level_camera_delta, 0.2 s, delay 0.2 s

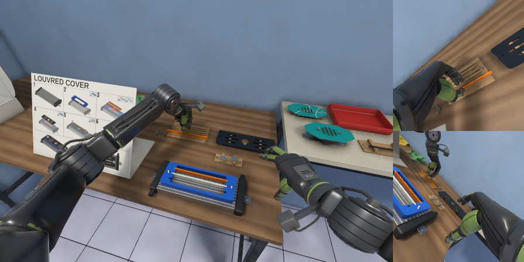R 206 419 310, -9 87 48, -18 -49 85, 96, tips 15 -10 124, 24 103 125, 6 104 125, -10 40 66, -21 39 60. L -44 478 586, 1 100 -2, -27 -2 -96, 14, tips 15 -32 124, 24 -62 125, 6 -61 125, -10 -40 66, -22 -39 60. Base. Camera 527, 0 64 77, 100 0 0

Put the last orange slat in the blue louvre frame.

R500500500t500500500i500500500m500501500r500500499l500500500 L501510498501501499500i500499500l500500500 B500500500
